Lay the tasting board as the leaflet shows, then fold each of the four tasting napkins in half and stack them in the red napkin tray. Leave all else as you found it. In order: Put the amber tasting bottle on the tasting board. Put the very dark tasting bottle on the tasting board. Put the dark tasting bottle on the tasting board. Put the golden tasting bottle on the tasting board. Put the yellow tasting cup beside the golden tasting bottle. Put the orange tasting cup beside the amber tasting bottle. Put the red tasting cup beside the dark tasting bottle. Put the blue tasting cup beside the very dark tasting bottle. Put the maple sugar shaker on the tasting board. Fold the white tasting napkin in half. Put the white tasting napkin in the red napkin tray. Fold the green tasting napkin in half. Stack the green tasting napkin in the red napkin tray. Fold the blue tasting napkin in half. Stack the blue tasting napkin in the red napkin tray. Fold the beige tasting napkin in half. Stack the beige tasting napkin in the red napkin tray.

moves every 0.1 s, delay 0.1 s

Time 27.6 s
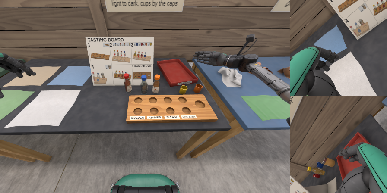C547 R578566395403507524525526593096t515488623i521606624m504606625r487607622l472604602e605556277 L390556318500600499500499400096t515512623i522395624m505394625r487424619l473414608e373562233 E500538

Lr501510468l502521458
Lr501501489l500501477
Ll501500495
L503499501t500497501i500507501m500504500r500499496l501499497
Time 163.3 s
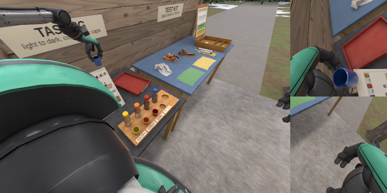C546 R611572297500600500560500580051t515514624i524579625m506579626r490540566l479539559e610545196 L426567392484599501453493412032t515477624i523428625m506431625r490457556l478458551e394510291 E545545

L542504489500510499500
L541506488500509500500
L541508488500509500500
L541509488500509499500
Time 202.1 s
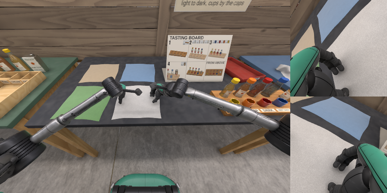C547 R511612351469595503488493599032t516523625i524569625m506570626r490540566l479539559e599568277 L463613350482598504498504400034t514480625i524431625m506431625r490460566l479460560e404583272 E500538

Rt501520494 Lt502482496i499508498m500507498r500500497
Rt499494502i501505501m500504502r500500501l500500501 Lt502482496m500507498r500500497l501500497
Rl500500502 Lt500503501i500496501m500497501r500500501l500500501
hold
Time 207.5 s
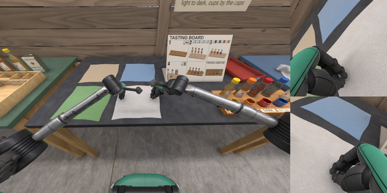C547 R511611352470595500488497599000t516544623i525551625m506550625r490541562l478540556e598567278 L463612351481598503499503400000t515458623i524450625m505449625r490458558l478459552e405583273 E500538

Lr500501502
hold
Lt501507502i502492503m501492503r500500502l500500501
Lt501530504i503471505m502467505r500500502l500500502
Ri499497499m500498499 Lt501547502i502453501m501449501
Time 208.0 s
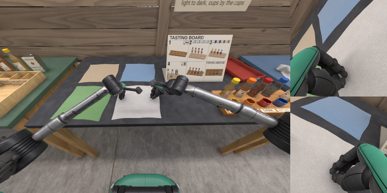C547 R511611352470595500488497599000t516544624i525551625m506550625r490541561l478540555e598567278 L463612351481598503499503400002t516462624i526444627m506445627r490459561l479459555e405583273 E500538

Lt500543498i499461497m500460498r500500502l500500502
Lt500527496i498473495r500500502
Lt499513496i497486496m500490497r500500502l500500502
Lt499505499i498490497r500500502
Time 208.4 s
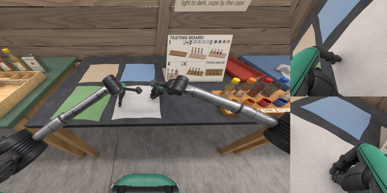C547 R511611352470595500488497599000t516544624i525551625m506550625r490541561l478540555e598567278 L463612351481598503499503400094t516510624i525402627m506399627r490459563l478460557e405583273 E500538

hold
Lr500501501l500501501
Rt501502499i500499500m500499500 Lr500501501
Rt500487503i502511503m501508502r500500501l501500501
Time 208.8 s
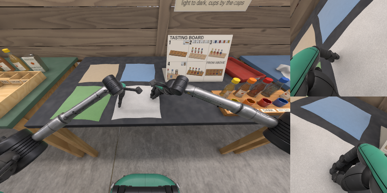C547 R511611352470595500488497599000t516544624i525551625m506550625r490541561l478540555e598567278 L463612351481598503499503400096t515512623i524396625m506394625r490459565l478460559e405583273 E500538

Rt500465503i502535503m501536504r500500502l500500502 Ll501501501
Rt500453501i500547500m500553500r500499505l500499504
Rt501463498
Rt500476496i497519496m499522496r500500502l500500502
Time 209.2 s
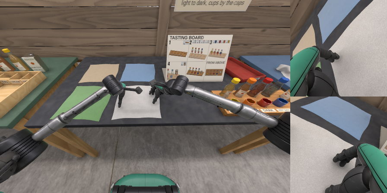C547 R511611352470595500488497599072t516505627i527591628m506593628r490540565l478539558e598567278 L463612351481598503499503400096t515513623i524396625m506393625r490460566l479461560e405583273 E500538

Rt499488497i497510497m500508498r500500501
hold
hold
hold
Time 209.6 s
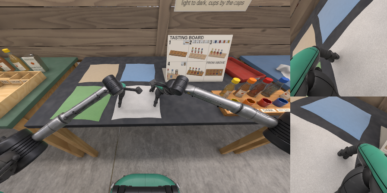C547 R511611352470595500488497599096t516489623i524604625m506606625r490540566l478539559e598567278 L463612351481598503499503400096t515513623i524396625m506393625r490460566l479461560e405583273 E500538

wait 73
R500502500501500500500 L500502499
R500503500 L501504499
R500504499 L501504499
R500502500 L500503500
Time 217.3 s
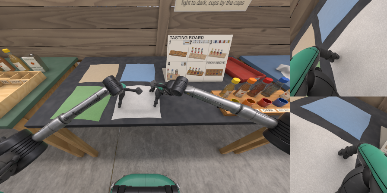C547 R511612352470595500488496599096t515488623i524605624m506607625r490540566l478539559e598568277 L463613350481598503499503400096t515513623i524396625m506393625r490460566l479461560e405583273 E500538

R500501500
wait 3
Lt500499500
hold
hold
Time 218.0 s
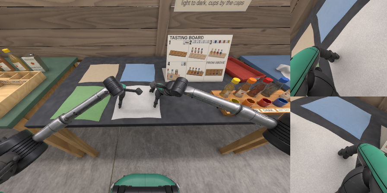C547 R511613352470595501488496599096t515488623i524605624m506607625r490540566l478539559e598568277 L463614351481598503499503400096t515513623i524396625m506393625r490460566l479461560e405583273 E500538

Rm500499500
hold
Lt500498500
hold
hold
L500500500t500497501
Lt500496501
Lt501495501
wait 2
Lt501498501
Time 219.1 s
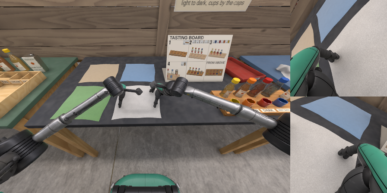C547 R511613352470595500488496599096t515488623i524605624m506606625r490540566l478539559e598568277 L463614350481598503499503400096t515509623i524396625m506393625r490460566l479461560e405583273 E500538

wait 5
Rm500500501 Lt501499500
hold
Lt502499500
hold
R500501500 L500501500
R500502500m501501499 L500502500501500500500
hold
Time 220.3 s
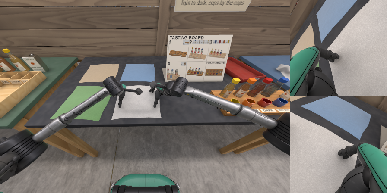C547 R511613352470595501489496599096t515488623i524605624m506606626r490540566l478539559e598568277 L463614351481598503499503400096t515508623i524396625m506393625r490460566l479461560e405583273 E500538

R500502500 Lt502498501
hold
Lt502499500
Rm499500500
Rt499499500 Lt503499500
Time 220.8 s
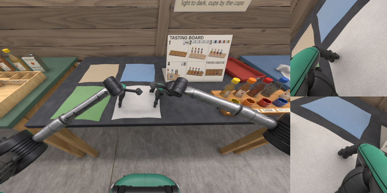C547 R511613352469595501489496599096t516488623i524605624m507607625r490540566l478539559e598568277 L463614351481598503498503400096t515509623i524396625m506393625r490460566l479461560e405583273 E500538

Rt499505501i500494501m499494500 Lt501489502i500506500m500506500
Rt499511501i500489501m500488500 Lt500489502i500511501m500511500
Rt499514501i500489500m500487500 Li500512500m500512500
Rt500513501i500493499m500486501 Li500505500m500512500
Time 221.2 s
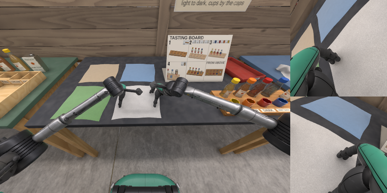C547 R511613352469595501488496599090t515493623i523596627m507601625r490540566l478539559e598568277 L463614350481598503498503400089t514507623i524405626m506402625r490460566l479461560e405583273 E500538

Ri500499499m499494501 Lt501491501i500504500m500505500
Rt500499501i500496500m499494501 Li500504500m500505500
Rt500501500m500496500 Lm500502500
Rt500515502i500489500m500489499r500500498l501500498 Lt501492501
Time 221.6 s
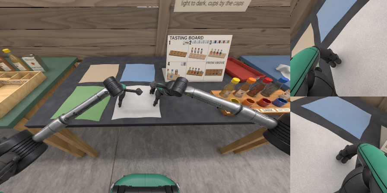C547 R511612352469595501488496599078t516498625i523590625m506592625r490540566l478539559e598568278 L463614350481598503499503400079t514504624i524411625m506411625r490460566l479461560e405583273 E500538

Rt500529501i499485500m499484498r500500497 Lt501492501
Rt501534499i499485499m499484498l501501497 Lt501492501
Rt501532497i499489499m500489498r500500497 Lt501492501
Rt498493497i501513500m501512501r500500502l500500502 Lt501496501m500501500
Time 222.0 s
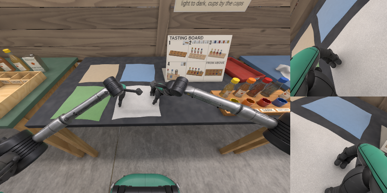C547 R511612352470595500488496599042t517517627i523574625m506575623r491540563l479540557e598568278 L463614351481598503499503400076t514503624i524412625m506411625r490460566l479461560e405583273 E500538

Rt497480498m500515502r500500502l500499503 Lt502486501i500505500m500505499r500500499l500499499
Rt496474498m500513502 Lt502476501i500510500m500510499r500500497l500500497
Rt496479498r499501501 Lt502472500i499511500m500510499l501500497
R500500501t497486498m500503501 L500500501500500500500t503473499i499510499m500509499r500500497l501500497
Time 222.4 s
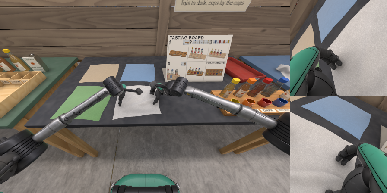C547 R511612352469595500488496599067t516505624i524588625m506586625r491540565l479539559e598568278 L463613350481598503499503400062t513496625i523419625m506419624r490460564l479461558e405583273 E500538

Rm500503501r500500501 Lt503477497i500509499m500509499r500500497l501499497
Rt501504501 Lt502482496i500512498m500512498r500500497
Rt502509502m500503500 Lt501487496i500512498m500512498r500500497l500500498
Rm500504500 L500500499t501490498i499511499m500510499r500500497l500500498
